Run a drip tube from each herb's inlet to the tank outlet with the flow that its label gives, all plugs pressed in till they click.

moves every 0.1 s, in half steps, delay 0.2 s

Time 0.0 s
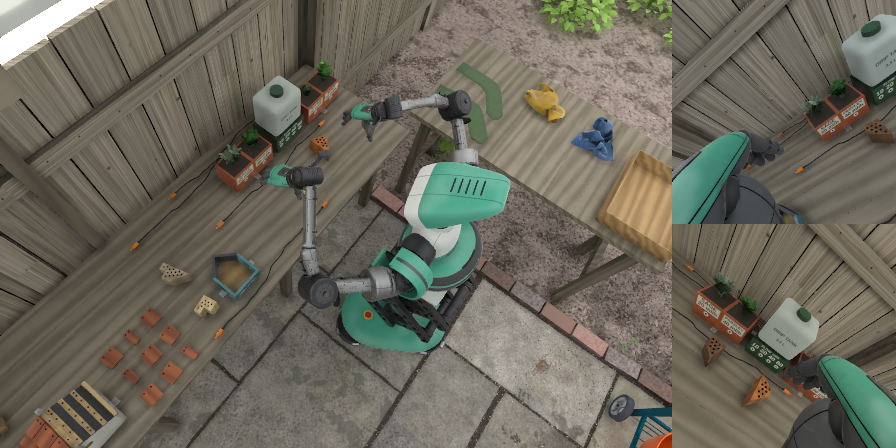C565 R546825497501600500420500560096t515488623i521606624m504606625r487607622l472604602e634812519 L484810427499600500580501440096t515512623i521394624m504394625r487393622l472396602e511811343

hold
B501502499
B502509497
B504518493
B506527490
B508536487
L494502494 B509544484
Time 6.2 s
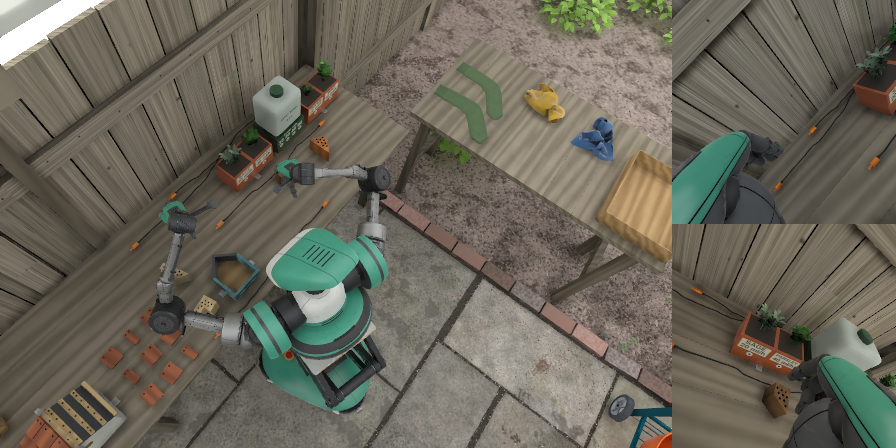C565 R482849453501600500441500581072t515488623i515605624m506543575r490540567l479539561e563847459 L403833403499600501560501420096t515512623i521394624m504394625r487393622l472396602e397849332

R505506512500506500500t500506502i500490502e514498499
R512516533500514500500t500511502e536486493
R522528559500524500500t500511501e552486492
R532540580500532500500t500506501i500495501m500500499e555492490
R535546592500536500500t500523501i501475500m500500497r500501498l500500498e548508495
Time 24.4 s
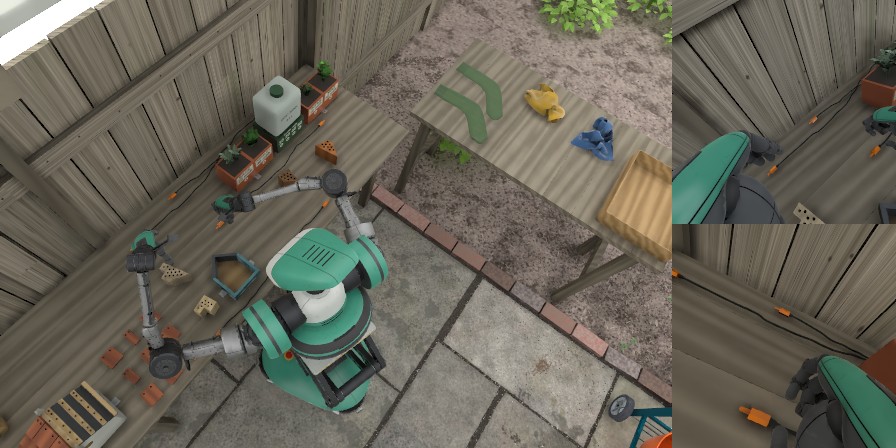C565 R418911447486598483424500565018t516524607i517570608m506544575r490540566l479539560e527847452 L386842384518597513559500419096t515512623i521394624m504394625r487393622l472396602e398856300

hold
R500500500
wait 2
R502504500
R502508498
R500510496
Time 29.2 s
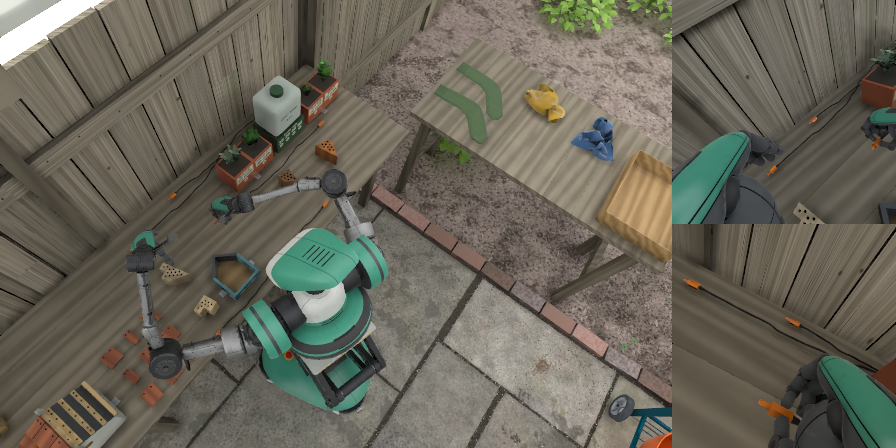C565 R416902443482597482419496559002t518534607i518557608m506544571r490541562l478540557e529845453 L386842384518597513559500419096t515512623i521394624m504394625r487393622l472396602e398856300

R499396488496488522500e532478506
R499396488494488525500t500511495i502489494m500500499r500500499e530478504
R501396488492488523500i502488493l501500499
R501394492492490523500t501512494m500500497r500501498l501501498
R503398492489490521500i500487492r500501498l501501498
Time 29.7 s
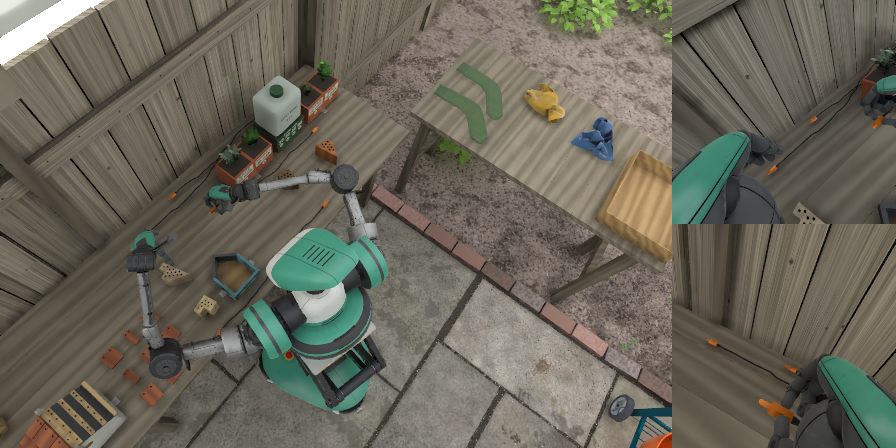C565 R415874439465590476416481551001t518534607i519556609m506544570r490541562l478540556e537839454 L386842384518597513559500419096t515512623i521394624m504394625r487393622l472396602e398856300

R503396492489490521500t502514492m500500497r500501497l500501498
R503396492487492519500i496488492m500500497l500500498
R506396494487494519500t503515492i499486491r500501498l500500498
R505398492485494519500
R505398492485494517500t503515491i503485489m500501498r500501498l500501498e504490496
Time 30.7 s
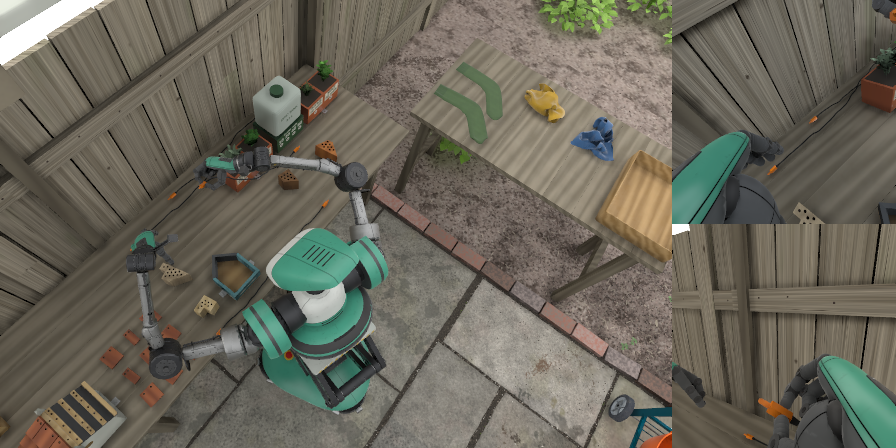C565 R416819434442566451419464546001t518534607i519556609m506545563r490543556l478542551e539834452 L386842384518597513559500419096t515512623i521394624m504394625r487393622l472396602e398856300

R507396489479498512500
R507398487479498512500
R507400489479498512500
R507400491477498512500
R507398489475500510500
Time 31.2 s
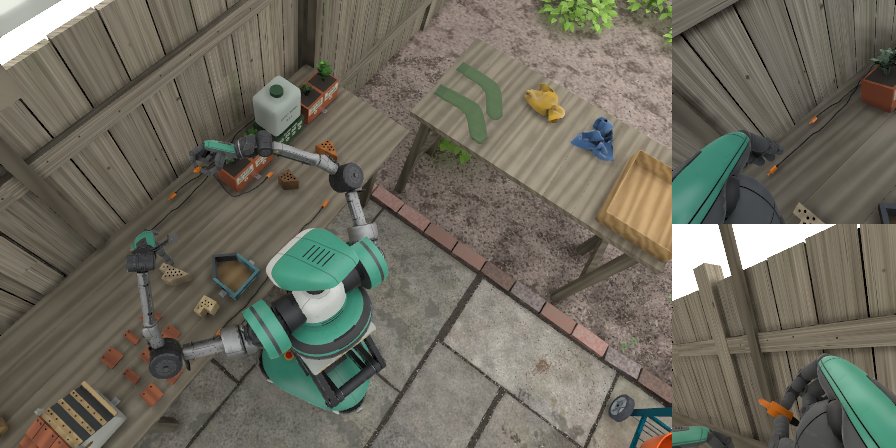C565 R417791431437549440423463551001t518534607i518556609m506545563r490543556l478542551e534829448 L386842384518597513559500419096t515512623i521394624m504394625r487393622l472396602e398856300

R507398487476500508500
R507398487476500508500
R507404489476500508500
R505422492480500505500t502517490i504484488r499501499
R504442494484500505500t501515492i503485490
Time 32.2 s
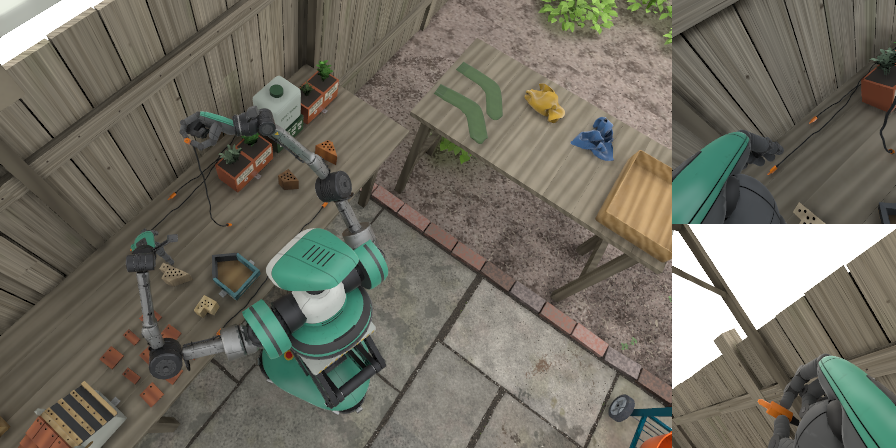C565 R420753426433521428426471561001t518534607i519556609m506545563r490543556l478542551e523816432 L386842384518597513559500419096t515512623i521394624m504394625r487393622l472396602e398856300

hold
hold
R502498500
hold
hold
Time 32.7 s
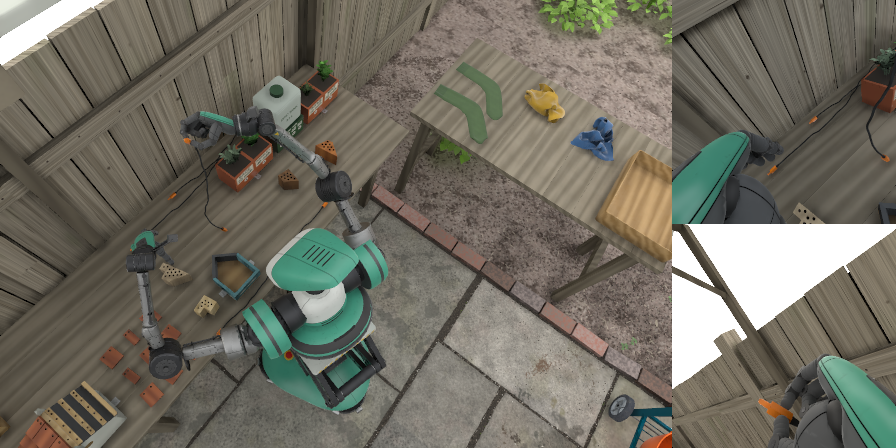C565 R420753426433521429426471561002t518534607i518556609m506545563r490543556l478542551e523816432 L386842384518597513559500419096t515512623i521394624m504394625r487393622l472396602e398856300

hold
hold
hold
hold
hold
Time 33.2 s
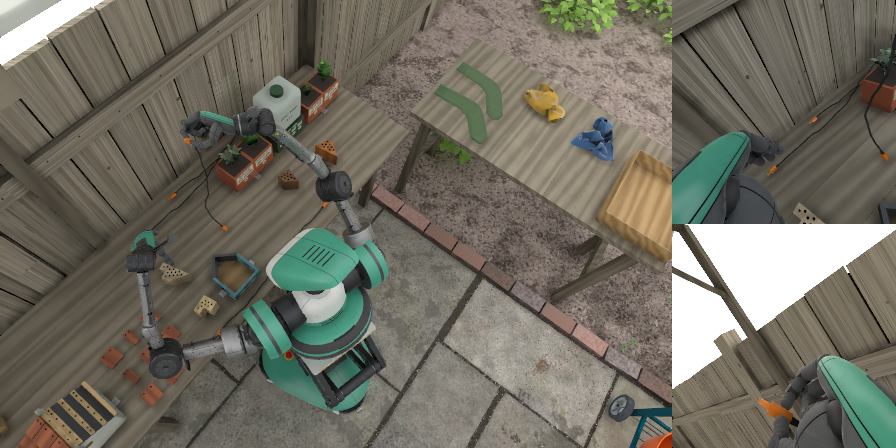C565 R420753426433521429426471561002t518534607i518556609m506545563r490543556l478542551e523816432 L386842384518597513559500419096t515512623i521394624m504394625r487393622l472396602e398856300

hold
hold
hold
hold
hold
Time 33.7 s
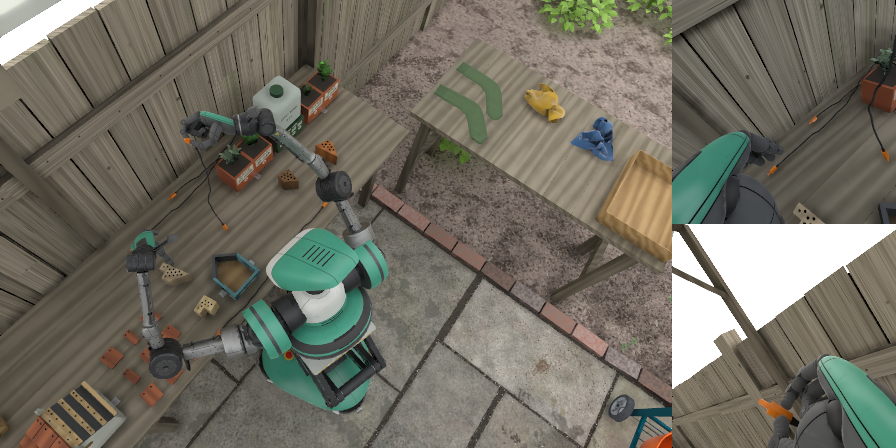C565 R420753426433521429426471561002t518534607i518556609m506545563r490543556l478542551e523816432 L386842384518597513559500419096t515512623i521394624m504394625r487393622l472396602e398856300

hold
hold
hold
hold
hold
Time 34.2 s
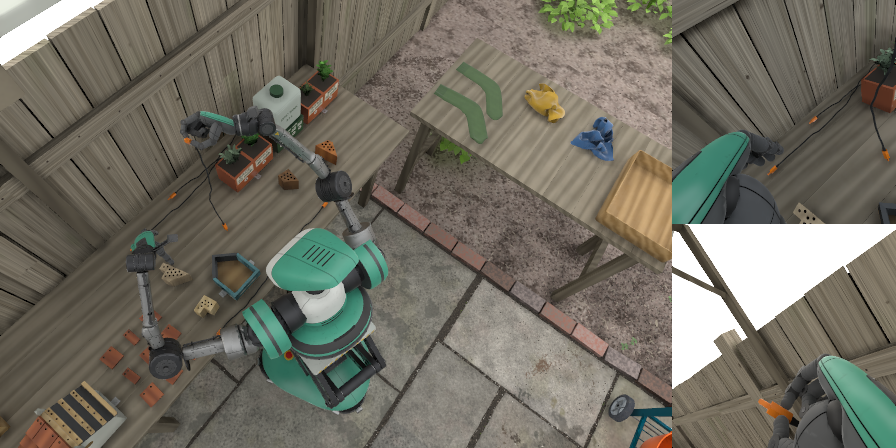C565 R420753426433521429426471561002t518534607i518556609m506545563r490543556l478542551e523816432 L386842384518597513559500419096t515512623i521394624m504394625r487393622l472396602e398856300

hold
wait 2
R521510509504506500500
R542522521508514497500e568508551
R567536535510520497500t502517490i504484488
R581544538514524495500t502520488i504482486
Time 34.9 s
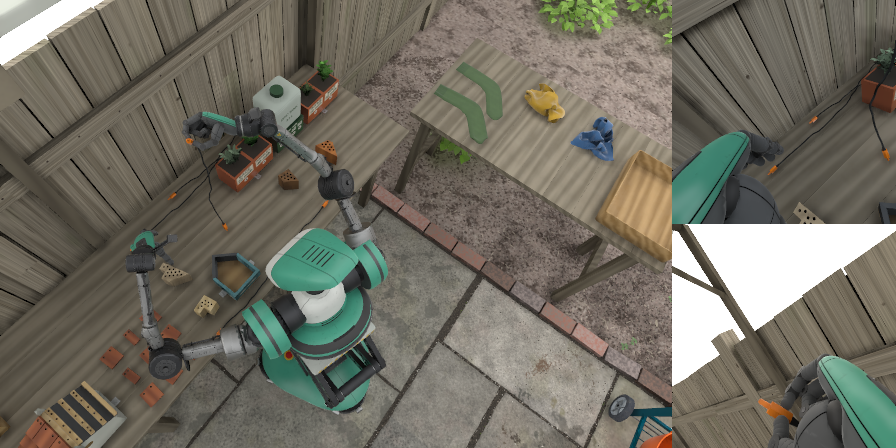C565 R423755428430523433429470564002t518534607i518556609m506545563r490543556l478542551e530817437 L385842384519597513559500419096t515512623i521394624m504394625r487393622l472396602e398856300

R585552540516526493500t502523486i505479484
R583552538515526491500t503525483i506477481
R579554538515526491500t503527480i506475478
R577556541515526489500t504530478i507474476
R577558541513526489500
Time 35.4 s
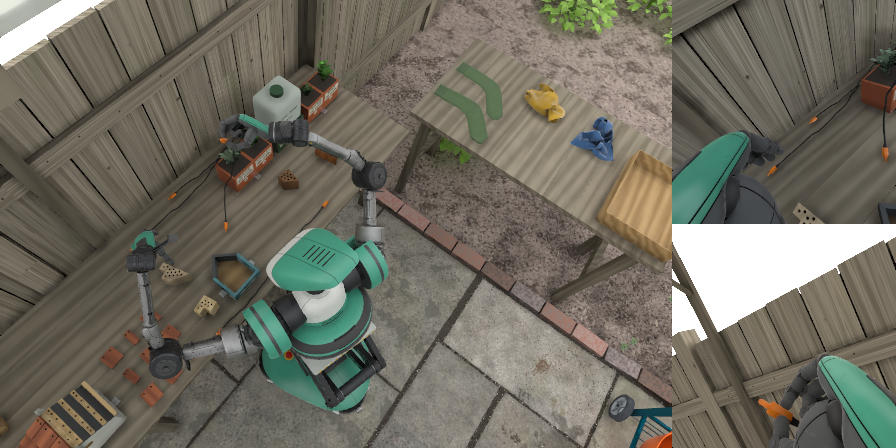C565 R444769440418534454444465575001t518534607i519556609m506545563r490543556l478542551e559821447 L386842384519597513559500419096t515512623i521394624m504394625r487393622l472396602e398856300

R573560541513526489500e584524500
R569562541513526487500t504529477e578524494
R565566543511526485500e568528495
R563570544511528485500e556540502
R561570542511528487500e550544502
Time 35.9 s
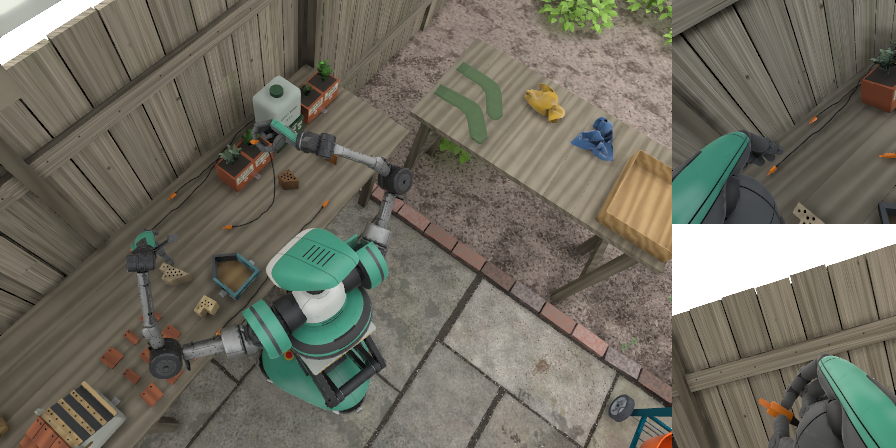C565 R464786452414546479460462583001t518534607i518556609m506545563r490543556l478542551e581828447 L386842384518597513559500419096t515512623i521394624m504394625r487393622l472396602e398856300

R557574542509526485500e548540497
R553576542509526485500e547534491
R549578545507528483500
R547580543507528483500
R547582543505526484500
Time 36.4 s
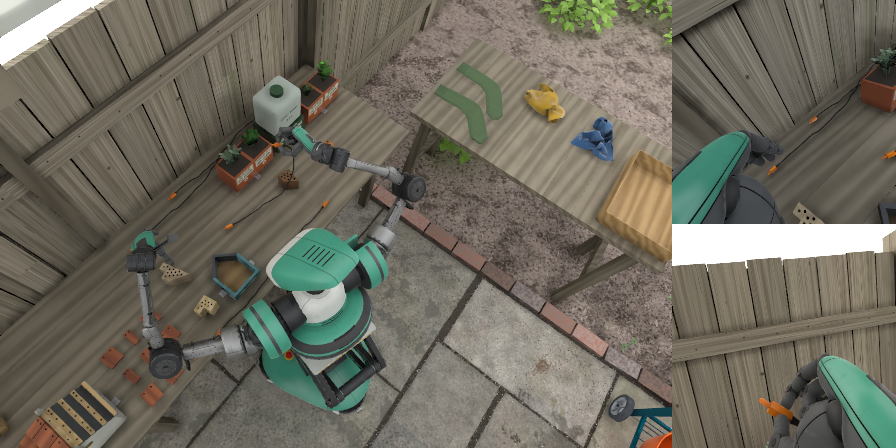C565 R479806464418557505476459588001t518535607i518556609m506545563r490543556l478542551e594839446 L386842384518597513559500419096t515512623i521394624m504394625r487393622l472396602e398856300

R547580543505526484500
R545580545503528484500
R543582545503528484500
R542580549503528484500
R538580553501528482500t503527479i507474477
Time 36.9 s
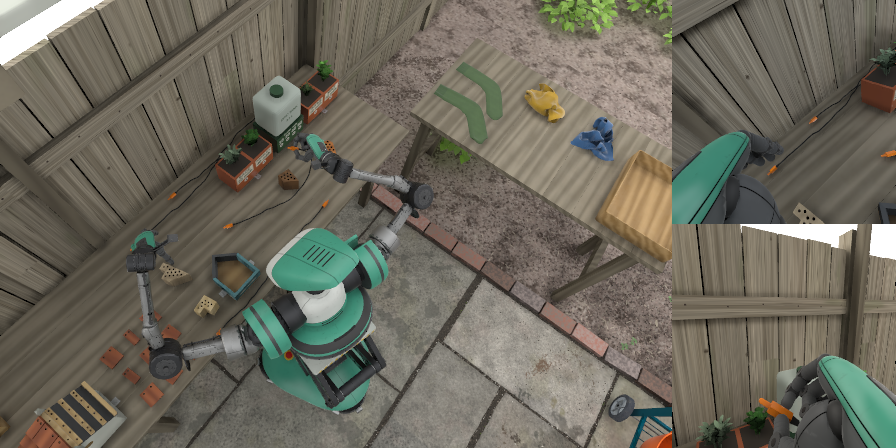C565 R492829476431568526493458591001t518535607i518556609m506545563r490543556l478542551e602848443 L386842384518597513559500419096t515512623i521394624m504394625r487393622l472396602e398856300

R534578556499530482500
R532576560499530482500t503525481i506475479
R529574564499530484500t502522484i505478482m500501499
R525574566499530484500
R519574571497530484500t502523484e479496514
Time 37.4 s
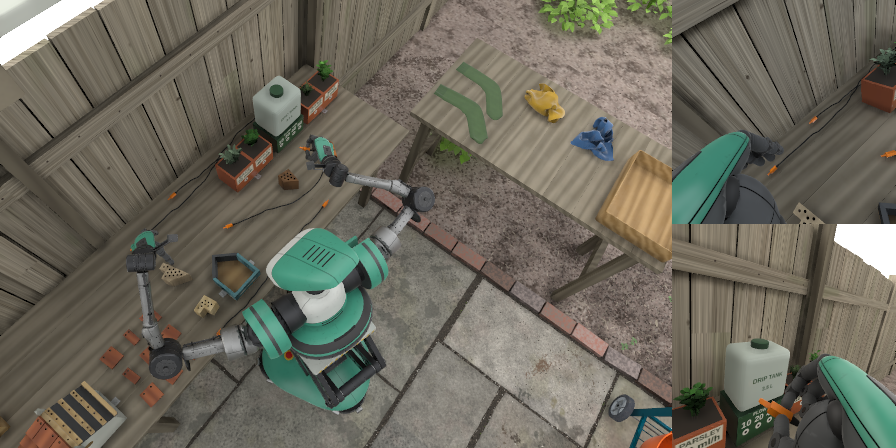C565 R503850492451577541510459590001t518534607i519556609m506545563r490543556l478542551e604853443 L386842384518597513559500419096t515512623i521394624m504394625r487393622l472396602e398856300

R513572575495528484500t502520487i505480485e471492520
R510568578495528484500t502523484i505478482e462490525
R508570578493530484500t503525481i506476479e454488527
R506570578493530484500t504528479i507474477e444486530
R504570578493530484500t504529477i507473475e440488530
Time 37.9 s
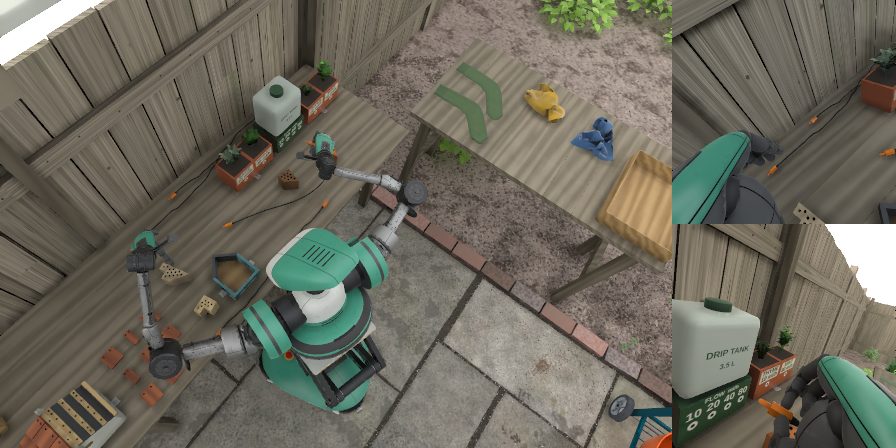C565 R508870512475585547528460587001t518534607i518556609m506546562r490543556l478542551e596852449 L386842384518597513559500419096t515512623i521394624m504394625r487393622l472396602e398856300

R501574576493530486500
R501576572491530487500
R496572560491526489500
R493560549491522491500
R494546534493516492500
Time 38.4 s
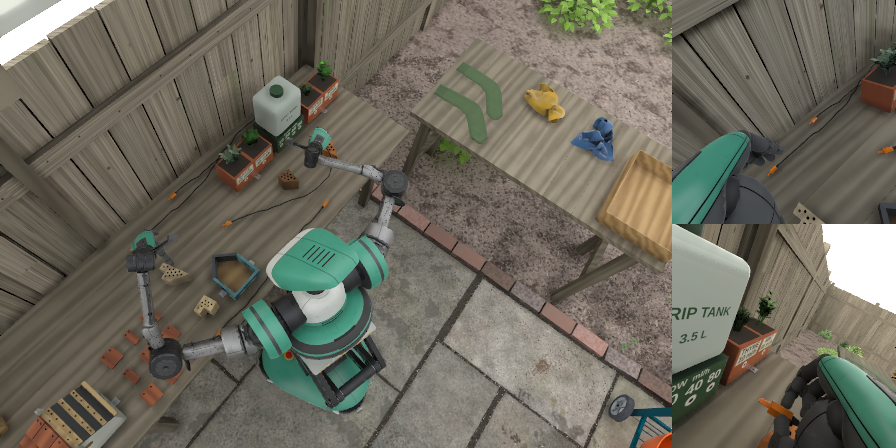C565 R510889531498590544546462580001t518535607i519556609m506546562r490543556l478542551e578851457 L386842384518597513559500419096t515512623i521394624m504394625r487393622l472396602e398856300

R496532522496512496500
R497516510t503527479i507474477
R498506502500502500500t502524483i506476481m500500499r500500499l500501499
Rt501520487i504480485m500500498r500501498
Rt501516490i504483488
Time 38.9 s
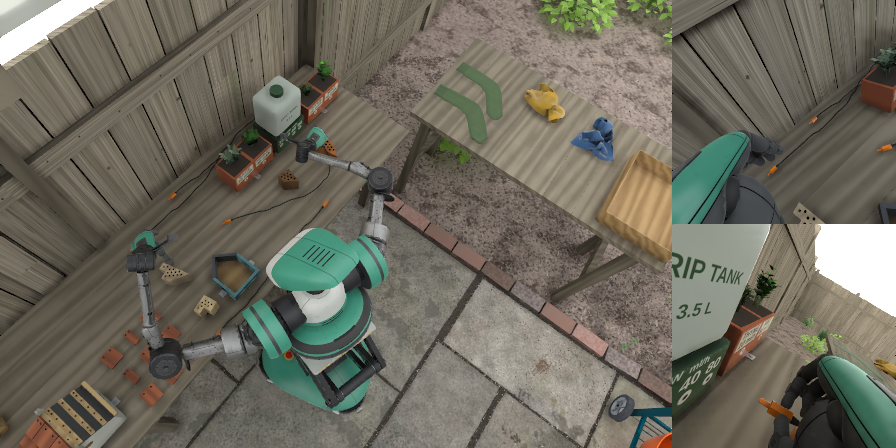C565 R509897537505591540552463577001t518535607i518556609m506546562r490543556l478542551e570853459 L386842384518597513559500419096t515512623i521394624m504394625r487393622l472396602e398856300

Rt500514491i503485489m501500500
Rm500500501r500500501
hold
hold
hold
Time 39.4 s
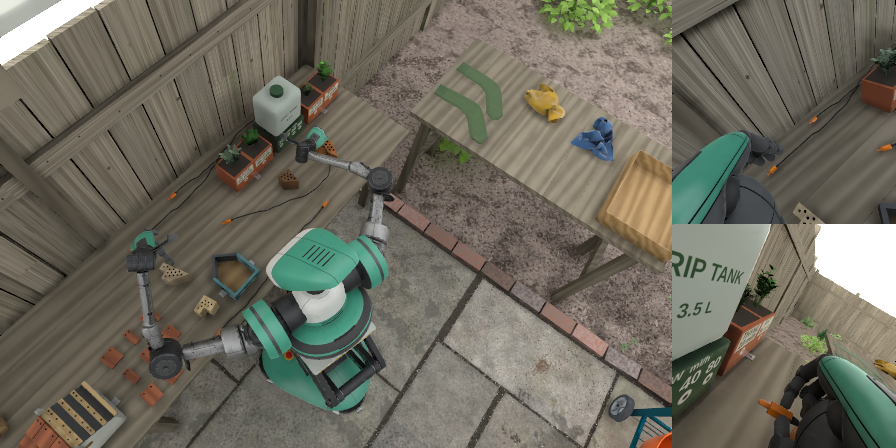C565 R509897537505591540552463577002t518534607i519556609m507546561r490544555l478543550e570853459 L386842384518597513559500419096t515512623i521394624m504394625r487393622l472396602e398856300

hold
hold
R487508509500502500500
R471518520500504500500
R460528529500504498500
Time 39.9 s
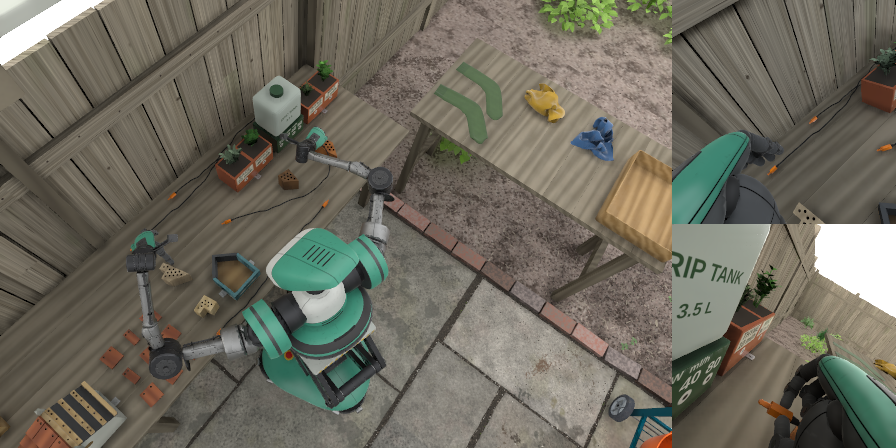C565 R509898538505591540552463577002t517534607i519556609m506546561r490544555l478543550e568853459 L386842384518597513559500419096t515512623i521394624m504394625r487393622l472396602e398856300

R456534533500506498500
R458542529t502516491i503484488m500499501r500499500l501499501
R466548525t502519489i503481486
R475540520t503522486i504479483
R481528515502502502500t503524484i505477481
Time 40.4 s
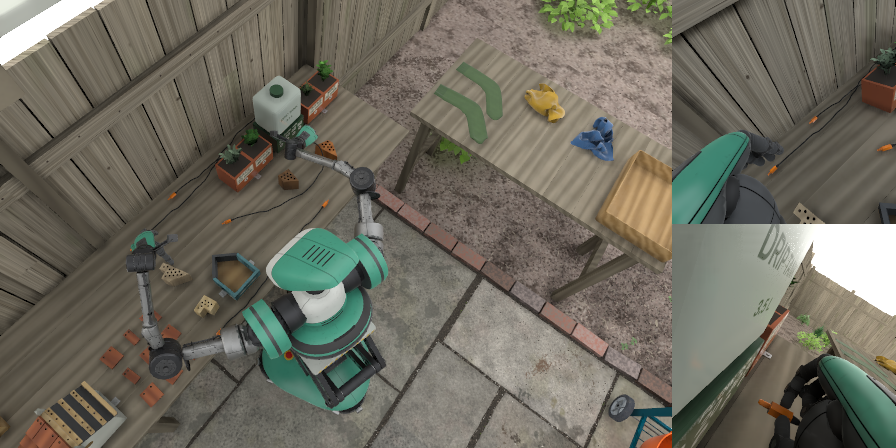C565 R499907546508591540554463575001t517534607i519556609m506545562r490543556l478542550e551858460 L386842384518597513559500419096t515512623i521394624m504394625r487393622l472396602e398856300

R483512511i505477481
R487504509500500500500t502520488i504480485m500501499r500501499l500501499
R488500507t502516491i503484488
R490498507t502514492i503485490
R490498507l500500501
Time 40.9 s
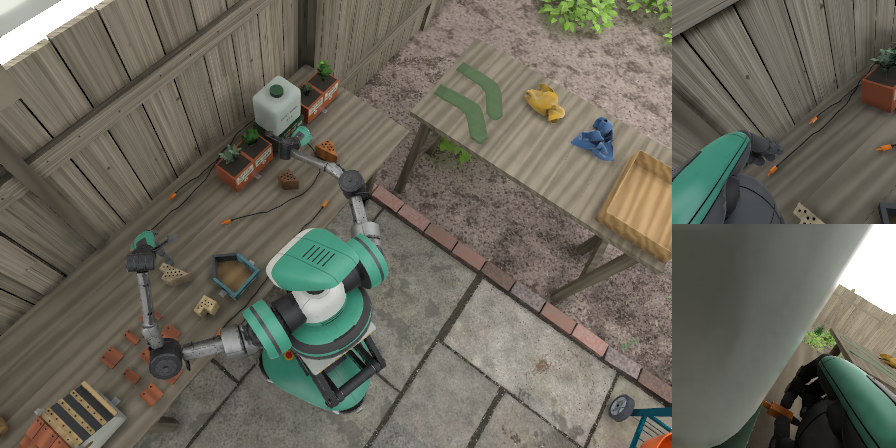C565 R494911549508591540555462575002t518534607i519556609m506545562r490544555l478542550e544861459 L386842384518597513559500419096t515512623i521394624m504394625r487393622l472396602e398856300

R488498507
R484498507t502518490i504482487m500500501r500500501
R484500507t504520487i505480484
Rt505523485i505477481
Rt506525483i506475478
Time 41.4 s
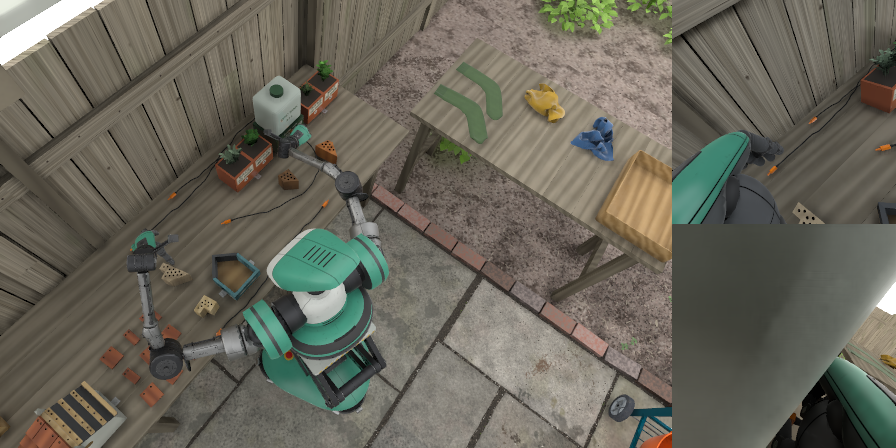C565 R493911550508591540555462574002t515534606i518556609m506546562r490544555l478542551e541862459 L386842384518597513559500419096t515512623i521394624m504394625r487393622l472396602e398856300

Rt507527481i507473476
Rt507528480i507473474
hold
hold
hold
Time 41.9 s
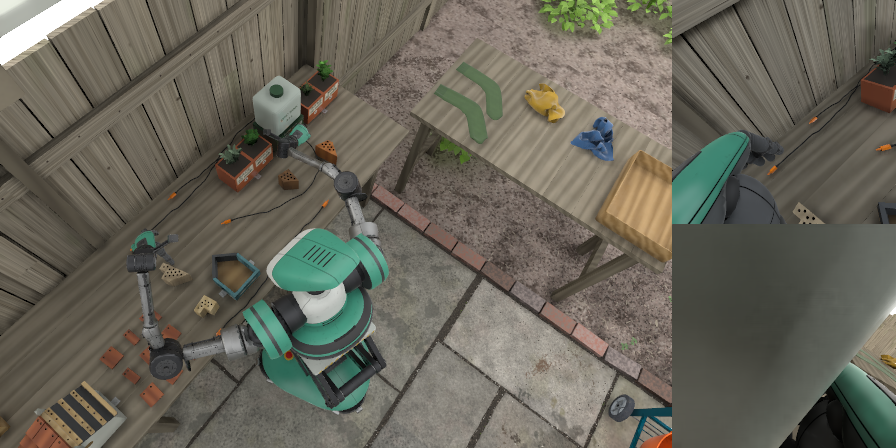C565 R493911550508591540555462574001t515535606i518557609m506546562r490544556l478542551e540862459 L386842384518597513559500419096t515512623i521394624m504394625r487393622l472396602e398856300

hold
hold
Rt508526482i508471473
hold
hold
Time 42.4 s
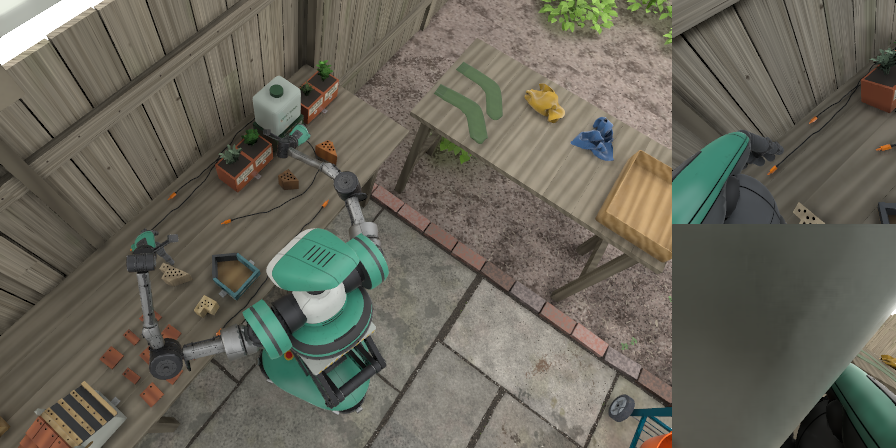C565 R493911551508591540555462574001t515536605i518558610m506546562r490544556l478542551e540862459 L386842384518597513559500419096t515512623i521394624m504394625r487393622l472396602e398856300

hold
R492500503
R492502503
R492500505
R494498504
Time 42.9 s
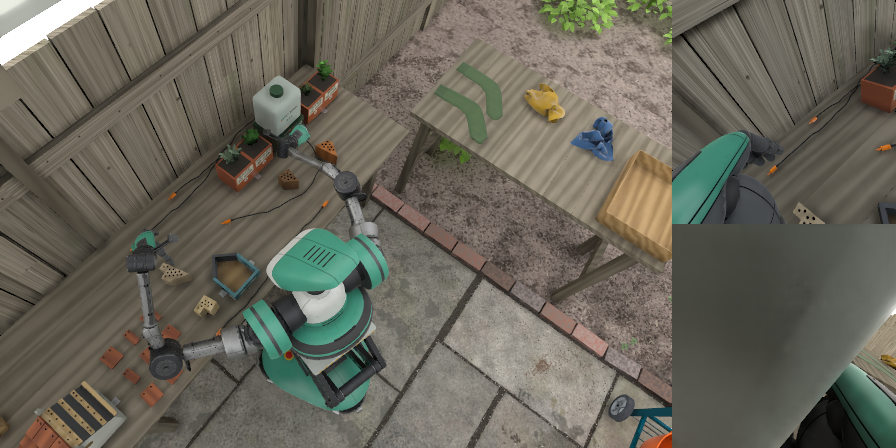C565 R493911551508591540555462574001t515536605i518558610m506546562r490544556l478542551e540862459 L386842384518597513559500419096t515512623i521394624m504394625r487393622l472396602e398856300

R492496505t508526484i508471472
R492494503
R490496499
R490500499
hold
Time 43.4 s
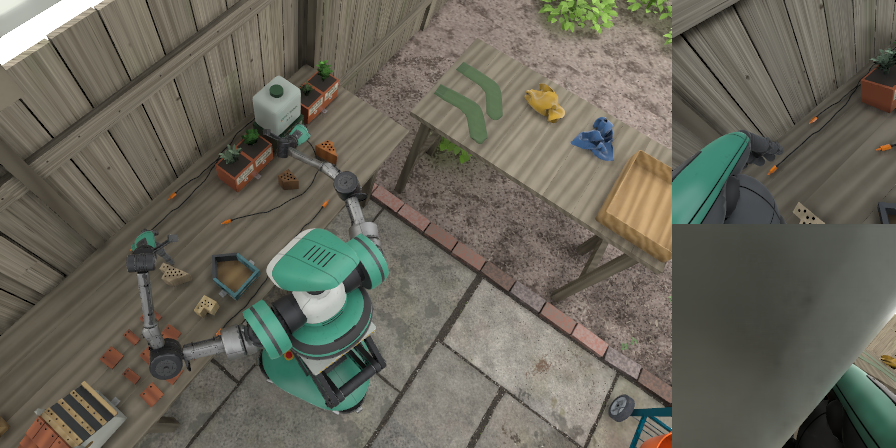C565 R493911551508591540555462574001t514537605i518559610m506546562r490544556l478542551e540862459 L386842384518597513559500419096t515512623i521394624m504394625r487393622l472396602e398856300

R492498503t509525484i509470471
hold
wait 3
R492502503
R492504505
R494500504
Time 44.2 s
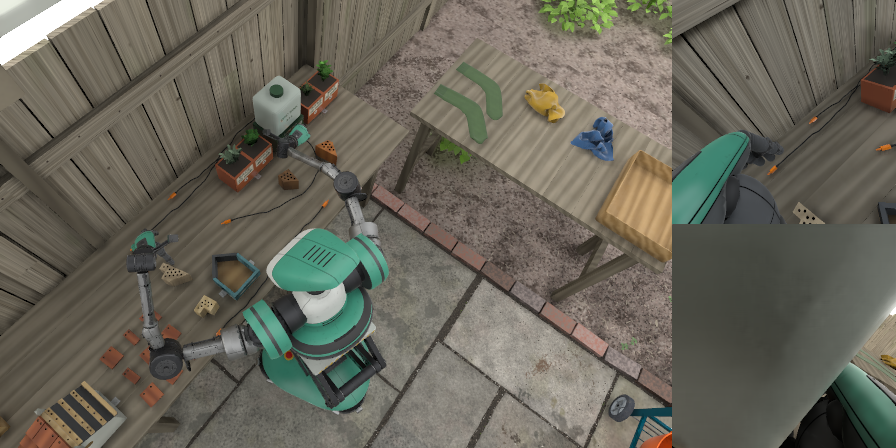C565 R492911550508591540555462574000t515537605i518559610m506546562r490544556l478542551e540862459 L386842384518597513559500419096t515512623i521394624m504394625r487393622l472396602e398856300

R494498506
R494494504t507525485i509470470
R492494503
R490496501
R488502499
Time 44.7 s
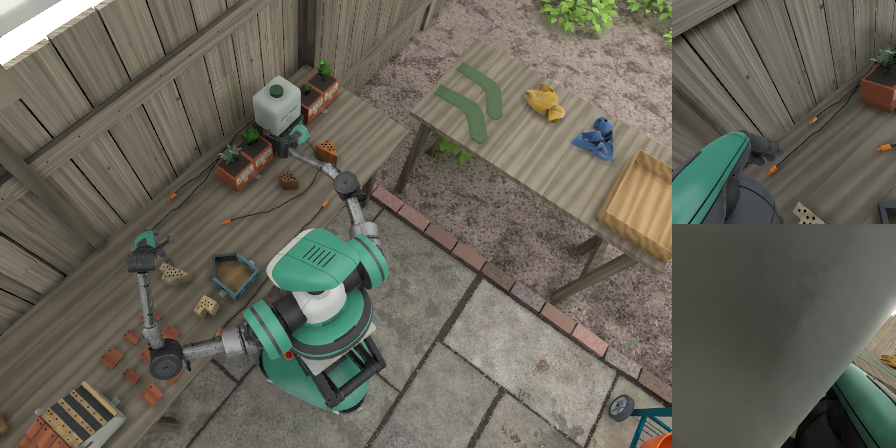C565 R493911551508591540555462574001t518536606i518558609m506546562r490544556l478542551e540862459 L386842384518597513559500419096t515512623i521394624m504394625r487393622l472396602e398856300

Rt505526483i508471473
R492500503
hold
Rt505527481i508472474
hold
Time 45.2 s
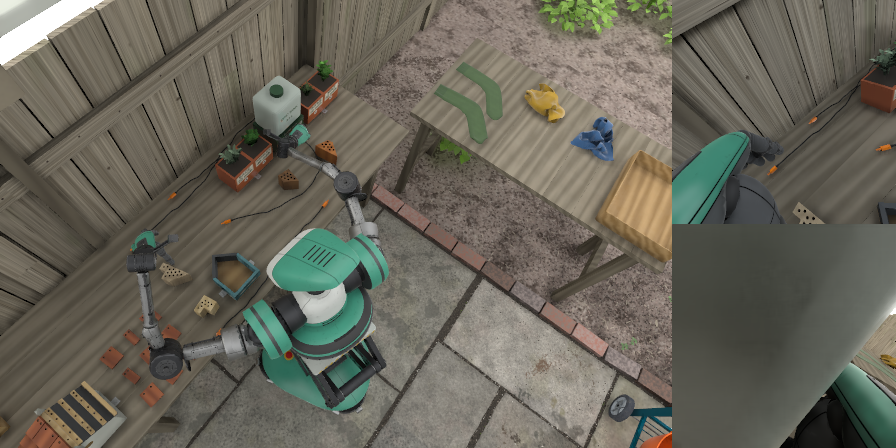C565 R493911551508591540555462574001t519535607i518557607m506546562r490544556l478542551e540862459 L386842384518597513559500419096t515512623i521394624m504394625r487393622l472396602e398856300

hold
R500500496
R509498489
R517498487
R523498486t503524484i507474479r500500499
R515498491t502520488i505477483m500500498r500500498l500500499
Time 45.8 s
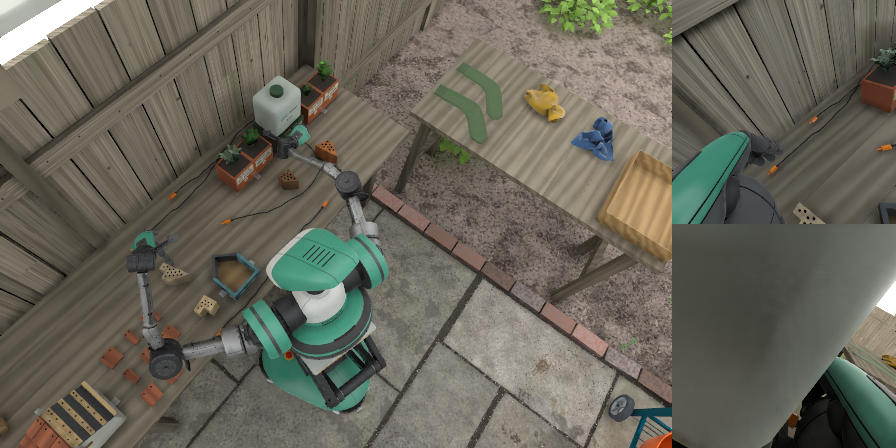C565 R493911549508591540555462575001t520535608i519557607m506546562r490544556l478542551e544861460 L385842384518597513559500419096t515512623i521394624m504394625r487393622l472396602e398856300

Rt502516491i505480486r499501498l500500498
Rt501512493i504484489m500500499l500500499
Rt501514493r499500500l501500500
hold
R498498500500498500500
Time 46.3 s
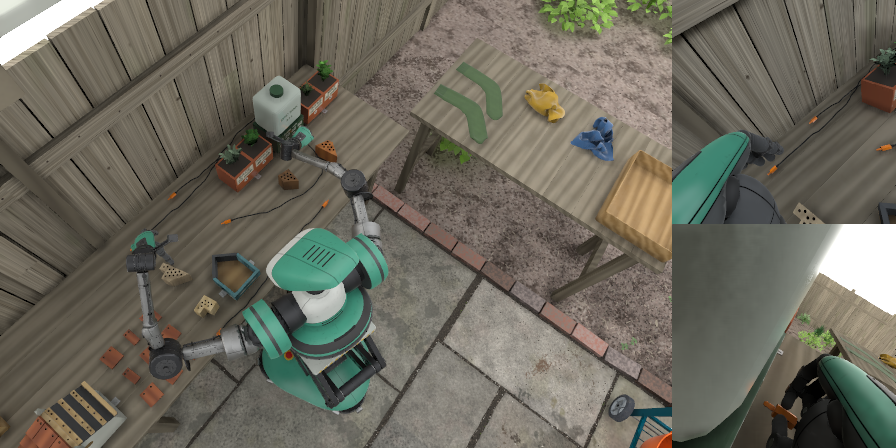C565 R496911548508591540555462575002t520533608i519556607m506546561r489544554l477542549e546861460 L386842384518597513559500419096t515512623i521394624m504394625r487393622l472396602e398856300

R494498502498494498500m500500501r500500501l501499501
R492498505498492498500
R492500505
R494500504500496500500
R494500504
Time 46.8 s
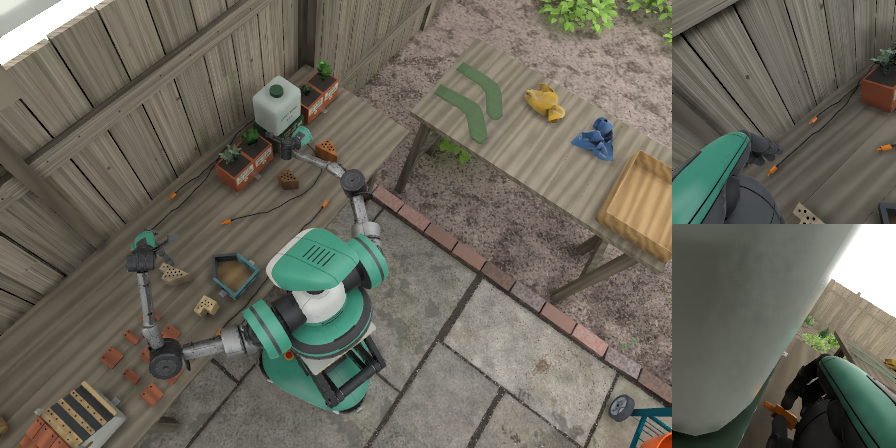C565 R495911549507592540552463577002t520533608i519556607m506546562r489544556l478542551e546861460 L386842384518597513559500419096t515512623i521394624m504394625r487393622l472396602e398856300

R496498502
R496498502
R496498502
R496500502t500515492i503485490m500499501
hold
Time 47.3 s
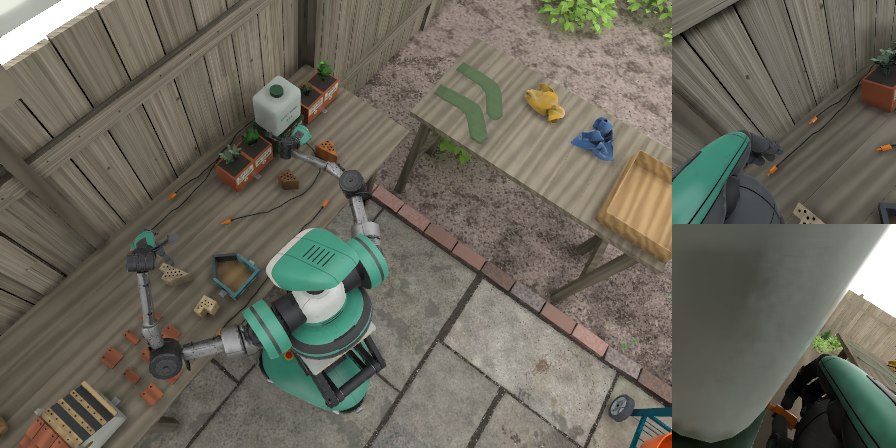C565 R493911550507592539551463578002t520533608i519556607m506546562r489544556l478542551e544861460 L386842384518597513559500419096t515512623i521394624m504394625r487393622l472396602e398856300

R498498502
R498498502
hold
R498500500
R498498502
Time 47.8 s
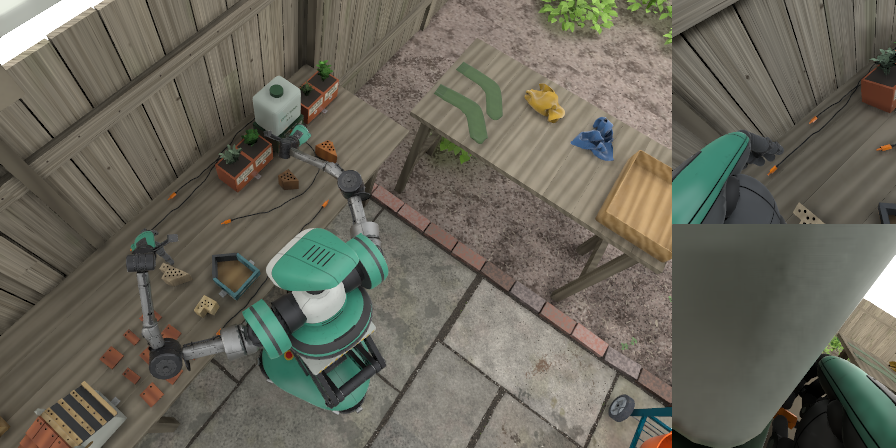C565 R493911550507592540551463578002t519533608i519556608m506545563r489544556l478542551e543861459 L386842384518597513559500419096t515512623i521394624m504394625r487393622l472396602e398856300

R496498502
Rt501518489i503483487
Rt502520488i504481486
R500500500t502522485i504479484
hold
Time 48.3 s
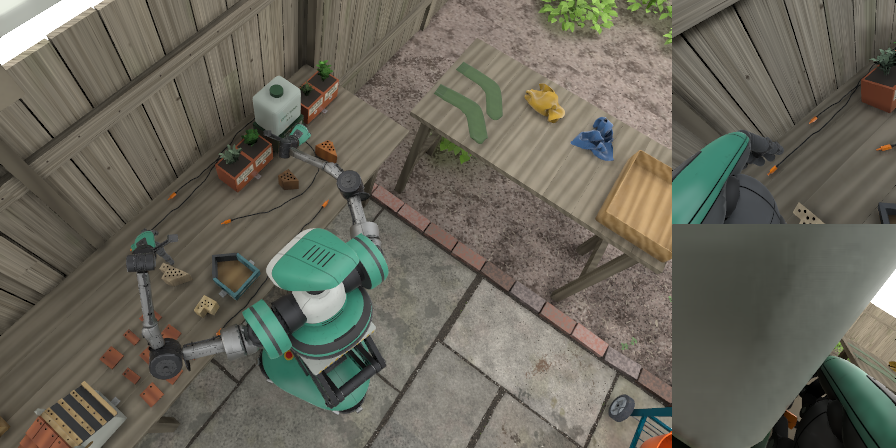C565 R492911550507592540551463578002t519534608i519556608m506545563r489544556l478542551e543861459 L386842384518597513559500419096t515512623i521394624m504394625r487393622l472396602e398856300

hold
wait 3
R498500500t501518489i503483488m500501499r500500499l500501499
Rt501515491i503485491l500501500
R496500500t501517490i503484490
R496500502498500498500t502520488i504482487
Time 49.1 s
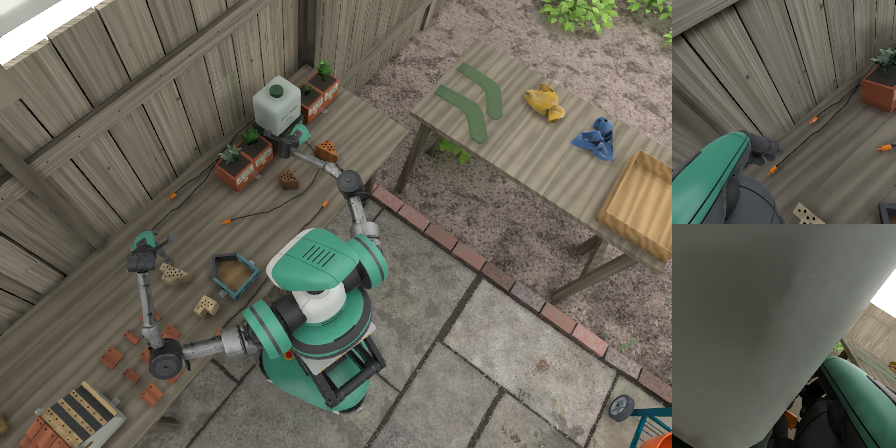C565 R492911550507592540551463578002t519534608i519556608m506545562r489544555l478542550e543861459 L386842384518597513559500419096t515512623i521394624m504394625r487393622l472396602e398856300

R496500502t502523485i505479484m500499501r500500501
R496500502t503525483i506477482l501499500
R496502502t503528480i506475480
R494502502t503530477i507474477
hold
